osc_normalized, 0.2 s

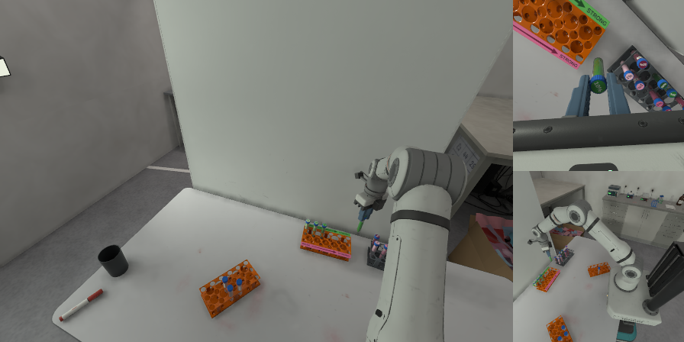R 686 -147 225, 0 -1 -100, 54 -84 1, 19. Base. Camera 11 165 872, 81 14 -57, 18 -98 0

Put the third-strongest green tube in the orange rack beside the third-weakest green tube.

[0.119, 0.253, -0.016, 0.010, 0.002, 0.023, 0.74, 0.000, 0.000, 0.000]
